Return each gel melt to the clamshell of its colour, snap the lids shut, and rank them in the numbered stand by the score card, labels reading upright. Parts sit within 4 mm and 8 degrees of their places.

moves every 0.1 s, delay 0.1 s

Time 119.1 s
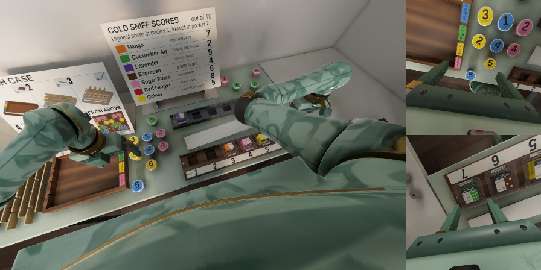C562 R600623336503599487401501486060e533573314 L431606285501600500595499530110e379571238

R493499522502520500500
R493499522502519500500
R493499522502519499500
R492500521502519499500
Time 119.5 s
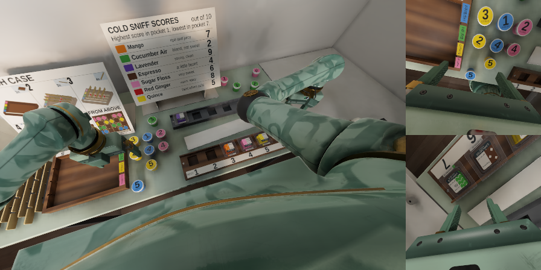C562 R597622346501599489401502515060e535573315 L431606285501600500595499530110e379571238

R492500521502519499500
R493499521502519499500
R493499522503520499500
R493499522503520499500
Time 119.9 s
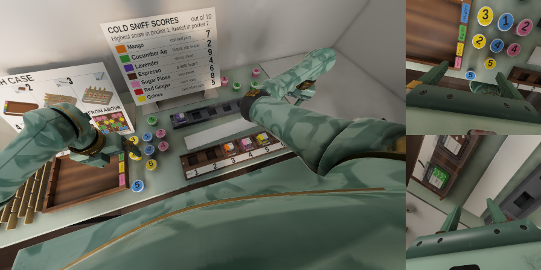C562 R594623355500600491410503543060e538573316 L431606285501600500595499530110e379571238

R493500521502520500500
R493499521502519500500
R494499522502519499500
R493499522502519499500
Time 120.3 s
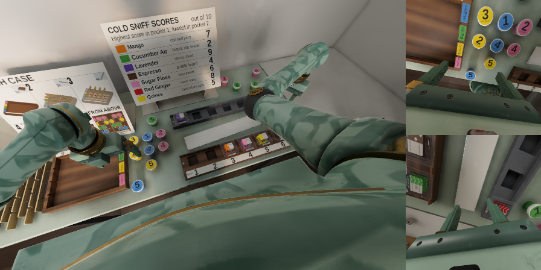C562 R591623365499600495426503567060e541572317 L431606285501600500595499530110e379571238

R493499522503520499500
R494499521503520499500
R493500521502519499500
R494500518502517499500
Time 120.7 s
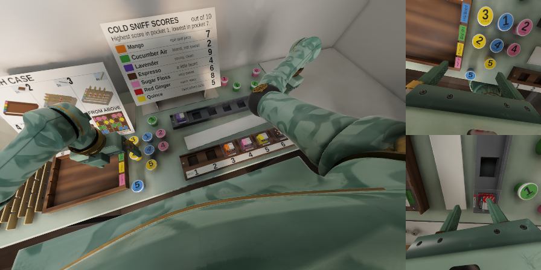C562 R587622375499600498452501588060e545569320 L431606285501600500595499530110e379571238

R496499515502514499500
R497498510502508500500
R499499504501504500500
R500500501
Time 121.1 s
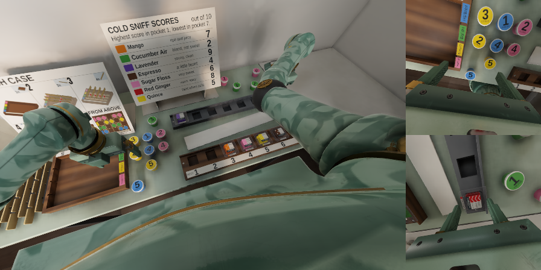C562 R586622381500600500467500594060e546568321 L431606285501600500595499530110e379571238

R500500501500501500500
hold
hold
hold
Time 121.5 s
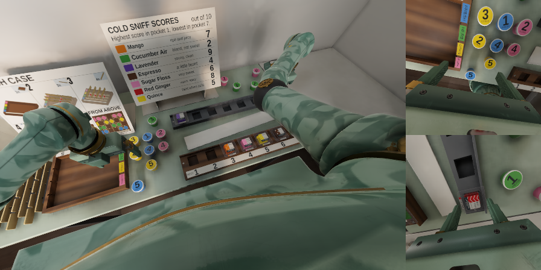C562 R586622382500600500469500595060e547568321 L431606285501600500595499530110e379571238

R500505499
R500510499
R501513499
R501511499
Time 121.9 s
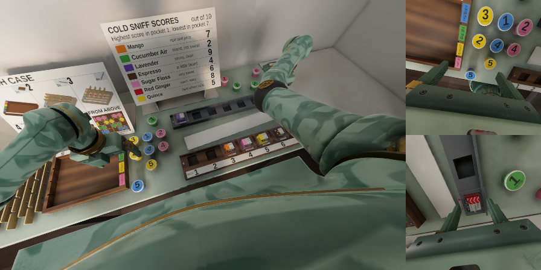C562 R586625381500600500469500595060e547568321 L431606285501600500595499530110e379571238

R500507499
hold
hold
R500499500500500500480
